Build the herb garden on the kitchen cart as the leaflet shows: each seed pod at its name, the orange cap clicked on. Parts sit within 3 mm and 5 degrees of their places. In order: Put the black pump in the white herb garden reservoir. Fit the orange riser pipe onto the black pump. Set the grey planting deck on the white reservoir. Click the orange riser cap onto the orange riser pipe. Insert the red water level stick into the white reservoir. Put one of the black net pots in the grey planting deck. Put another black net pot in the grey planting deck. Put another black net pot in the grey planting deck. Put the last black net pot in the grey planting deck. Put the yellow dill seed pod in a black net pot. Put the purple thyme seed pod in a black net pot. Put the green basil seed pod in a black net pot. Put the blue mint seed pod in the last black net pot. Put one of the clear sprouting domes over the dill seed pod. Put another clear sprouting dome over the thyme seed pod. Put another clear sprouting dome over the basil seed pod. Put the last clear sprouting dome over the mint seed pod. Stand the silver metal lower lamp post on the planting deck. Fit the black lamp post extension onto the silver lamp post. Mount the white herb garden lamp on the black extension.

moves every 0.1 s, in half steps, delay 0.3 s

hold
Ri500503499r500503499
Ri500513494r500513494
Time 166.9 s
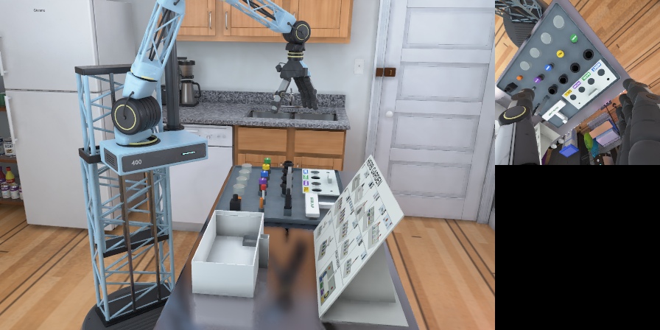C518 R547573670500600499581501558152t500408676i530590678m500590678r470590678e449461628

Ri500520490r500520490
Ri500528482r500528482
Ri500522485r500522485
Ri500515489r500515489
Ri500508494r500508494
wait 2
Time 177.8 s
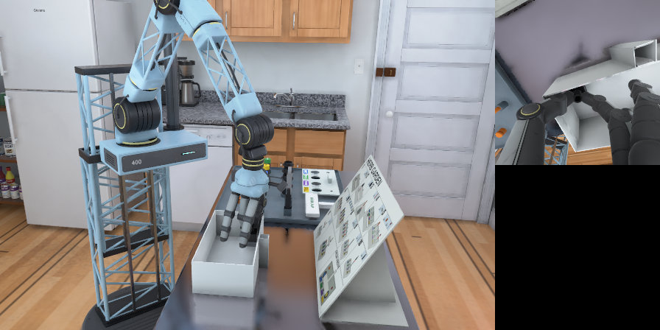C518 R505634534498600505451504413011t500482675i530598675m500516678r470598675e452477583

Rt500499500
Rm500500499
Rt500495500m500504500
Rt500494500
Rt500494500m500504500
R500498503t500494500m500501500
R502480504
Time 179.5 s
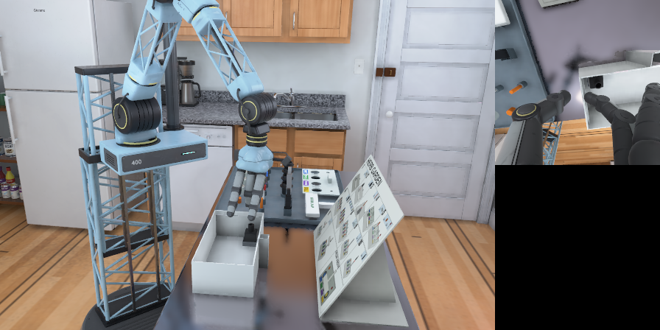C518 R508622549497600501471500404024t500476676i530620661m500522678r470620661e447468595

R513500584496464499500t500499500
R513508584496466499500
R513512581496466499500i500501499r500501499
R511520577497466498500
R510528571497466498500
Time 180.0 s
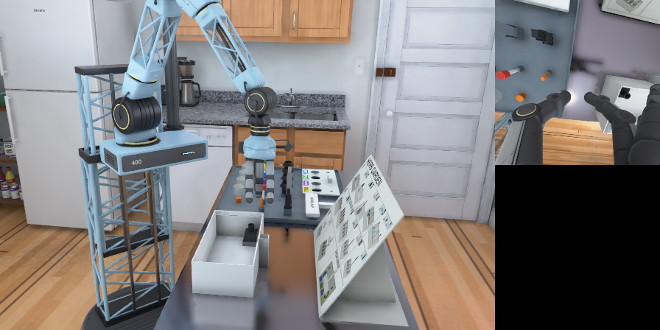C518 R511621571498600495504495400024t500476676i530624657m500522678r470624657e445464606

R507534552498476499500e519508501
R504536532500486500500
R503524512501494498500
hold
R499500502
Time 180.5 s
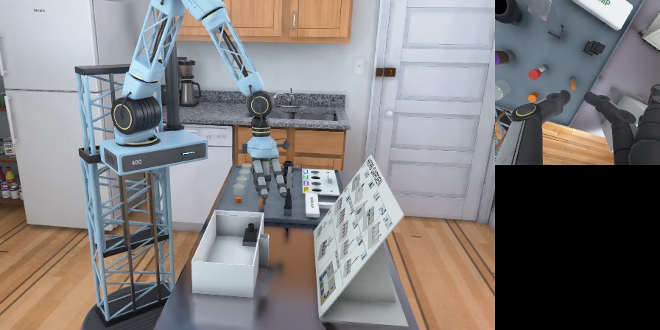C518 R514628588501600492530492405024t500475676i530625657m500522678r470625657e448464612

R497500500500500500500
hold
R500502500t500501500m500499500
R498508499
R500518497t500505499i500497503m500493498r500497503
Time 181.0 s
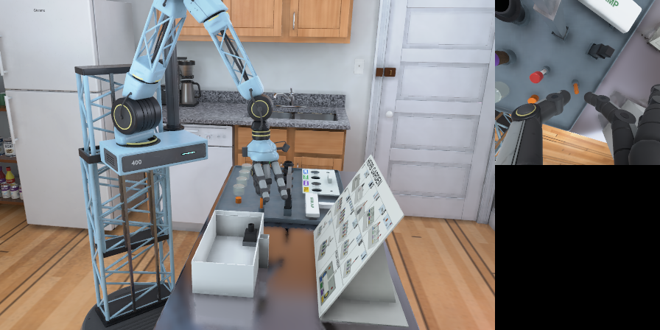C518 R514630589502600492532492405024t500475676i530625657m500522678r470625657e450465611

R500524500t500502500i500499500m500498500r500499500
R500524500t500503499i500499501m500495499r500499501
R500518500t500500501i500501499m500502501r500501499
R500514500t500502500i500502498m500498500r500502498
R500510500t500500501i500503497m500501501r500503497
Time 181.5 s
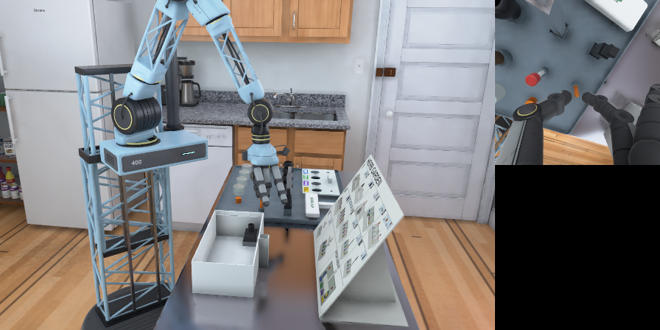C518 R514634589502600492532492405018t500478675i530623659m500519677r470623659e453466610

Rt500503500m500497501
Rt500504500m500497501
R500500500t500505500m500495500
Rt500505500m500494500
Rt500505500m500494500
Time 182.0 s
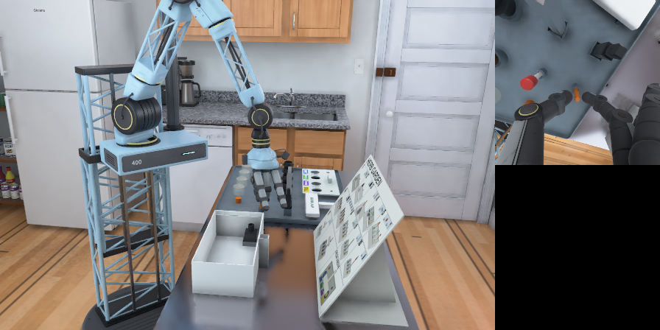C518 R514637589502600492532492405015t500479676i530621660m500518678r470621660e456468609

Rt500501500m500499500
Rt500505498i500502498m500492496r500502498
R498498499t500509495i500498501m500484492r500498501
R498482499t500513494i500494505m500479490r500494505
R498462499i500493506m500481491r500493506
R497450488i500494504m500480491r500494504
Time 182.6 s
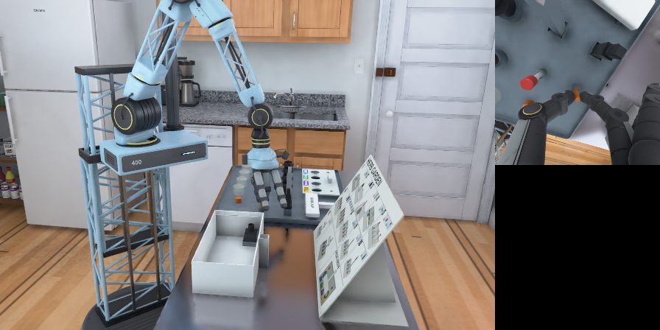C518 R514637589502600492532492405007t500483676i530621660m500513679r470621660e456468609

R494450471i500495503r500495503
R493450445i500496503r500495503
R488448425i500493504m500481491r500493504
R486450411r500492505
R484456407i500497502r500493504
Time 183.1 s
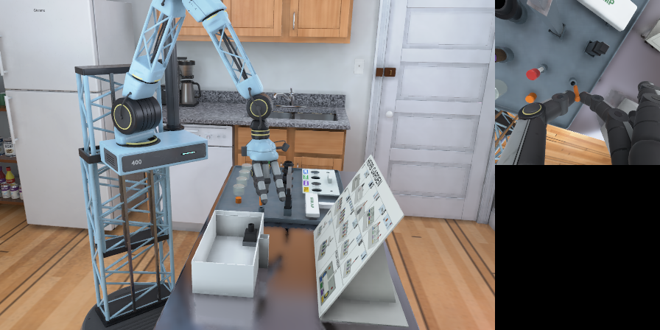C518 R513628586502600492532492406004t500484675i530610668m500512678r470610668e448464611

R485462405i500496502r500494503
R485466402497500500500
R481474400i500498501r500497501
R483484398i500498501r500497501
R485504405498502499500i500497501r500497501
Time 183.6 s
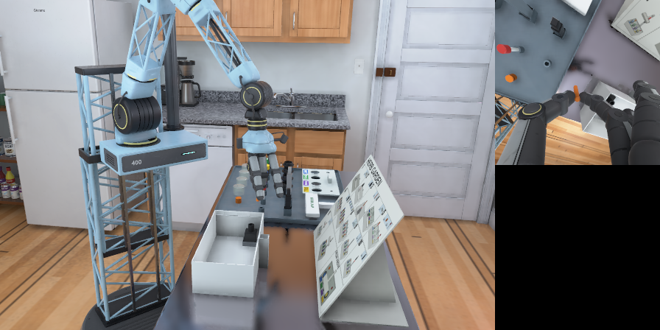C518 R510616564502600493532492405004t500485675i530605672m500512678r470601674e438462606

R486522413
R491536441
R494540468i500497501r500499501
R499528492
R500512500
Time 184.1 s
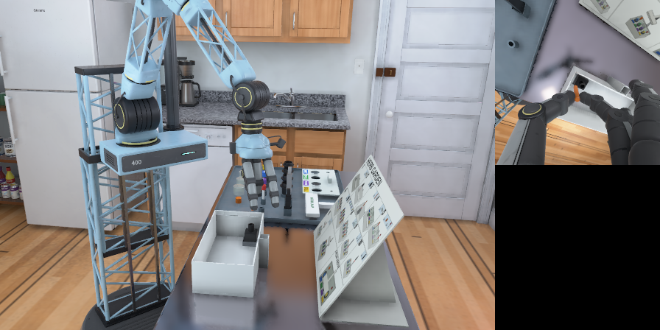C518 R506614539502600492531492405004t500485675i530598675m500512678r470596676e438465596

hold
hold
R500502500
R500506500502500501500
R500510500
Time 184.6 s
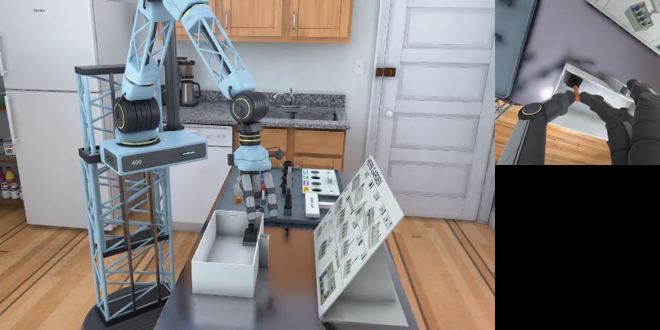C518 R505620535502600491531491405004t500485675i530596676m500512678r470595677e440468591

R501510498503500500500
R500510500
R500510500
R500510500
R500510500
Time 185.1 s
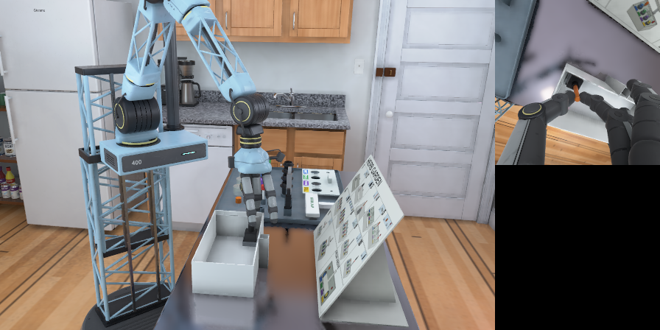C518 R505622535502600493531493405004t500485675i530596676m500512678r470595677e441469590

R499510502
R499510502
R500510500t500507498m500489496
R500510500t500501500m500499500e501506488
R500508500t500499500m500501500
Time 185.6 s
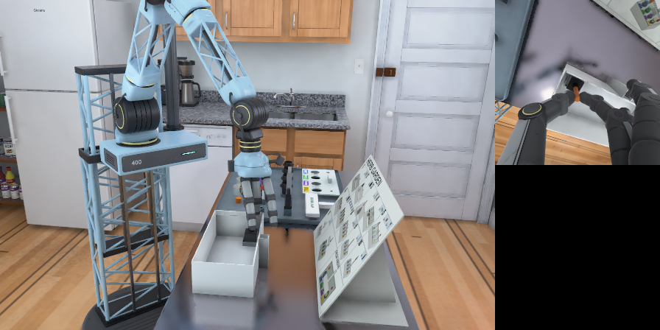C518 R505625535502600493531493405004t500485675i530596676m500512678r470595677e442470589

hold
Rt500499499m500500499
Rt500499499m500500499
Rt500495500m500504500
Rt500494500i500514492m500507500r500514492
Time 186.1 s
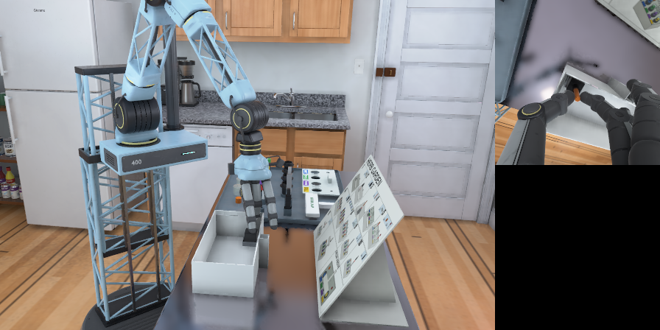C518 R505626535502600493531493405008t500483676i530596676m500514678r470595677e442470587

Ri500517491m500506500r500517491
Rt500498500i500517490m500503500r500517490
Ri500515490r500515489
Ri500513490r500508494
Ri500510492r500508494
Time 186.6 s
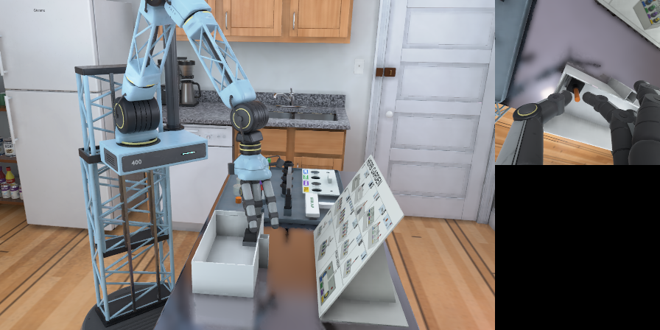C518 R505626535502600493531493405019t500477675i530609669m500520678r470609669e442470587

hold
R500492500500498500500r500505496
R502466504500496500500i500501499r500505495
R511440515500492500500t500496500m500504500r500505495
R526426539500486500500
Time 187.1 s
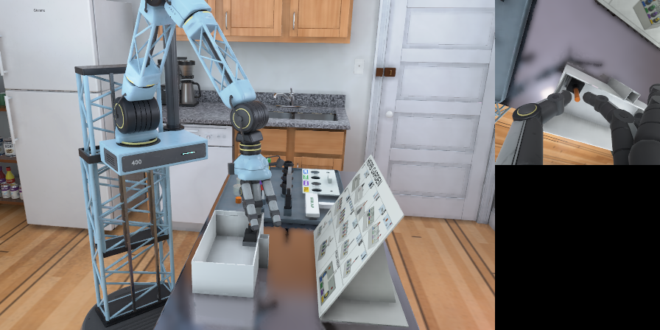C518 R505626535502600493531493405020t500477675i530624658m500520678r470619662e442470587

R541428562502480501500
R554440579502478501500
R558454587502476501500
R560466591503476502500
R562474592503476502500
